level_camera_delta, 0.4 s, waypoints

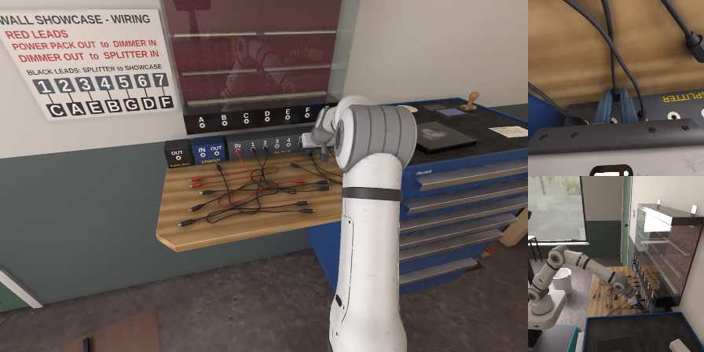R 181 464 792, -8 82 57, -99 0 -13, 12. Base. Camera 480, 0 59 81, 100 0 0

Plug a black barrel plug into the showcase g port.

R513413493501495500488 B500500500
